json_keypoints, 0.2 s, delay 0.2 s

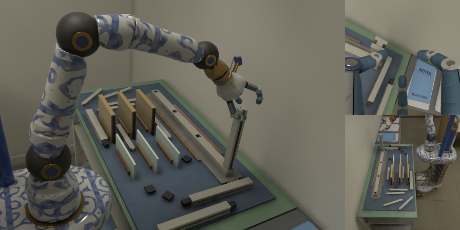R 650 -57 356, 70 -7 -71, -3 -100 6, 60, tips 0 -38 146, 33 19 147, -33 19 147. Base. Camera 6 -690 818, 44 74 -51, 88 -46 9
{"arm": {"points": [565.3, -49.4, 440.9, 651.1, -17.5, 353.7, 648.4, -97.2, 358.4], "thumb": [0.0, -38.0, 146.2], "index": [32.7, 19.0, 146.7], "middle": [-32.8, 19.2, 146.6]}, "base": [0.0, 0.0, 0.000]}

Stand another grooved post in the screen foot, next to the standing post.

{"arm": {"points": [585.2, -77.2, 415.8, 619.5, -42.1, 299.3, 617.6, -121.9, 302.0], "index": [32.9, 19.1, 146.9], "middle": [-33.1, 19.2, 146.9]}, "base": [-0.3, -0.2, 0.000]}
